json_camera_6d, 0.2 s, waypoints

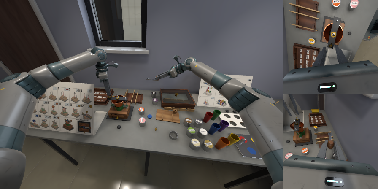R 131 -141 780, -72 21 66, 48 -54 69, 27. L -241 -20 691, 0 79 62, 26 59 -76, 40. Base. Camera 639, 0 -79 -62
{"right": {"position": [0.131, -0.141, 0.780], "rotation": [-0.506, -0.812, -0.290, 0.476, -0.543, 0.691], "gripper": 0.027}, "left": {"position": [-0.241, -0.020, 0.691], "rotation": [0.965, -0.163, 0.207, 0.263, 0.593, -0.761], "gripper": 0.040}, "base": [0.000, 0.000, 0.000]}

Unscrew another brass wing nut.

{"right": {"position": [0.131, -0.141, 0.780], "rotation": [-0.504, -0.813, -0.291, 0.476, -0.543, 0.691], "gripper": 0.000}, "left": {"position": [-0.241, 0.005, 0.710], "rotation": [0.965, -0.163, 0.207, 0.263, 0.593, -0.761], "gripper": 0.040}, "base": [0.000, 0.000, 0.000]}
